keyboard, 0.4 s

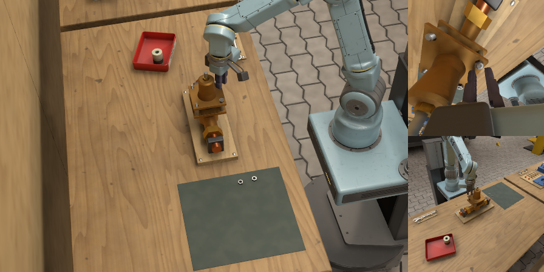R -17 1325 1302, -4 100 -7, 56 8 82, 15. Base. Camera 1480, -4 77 64, 100 5 0

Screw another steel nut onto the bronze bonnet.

> a19 w17
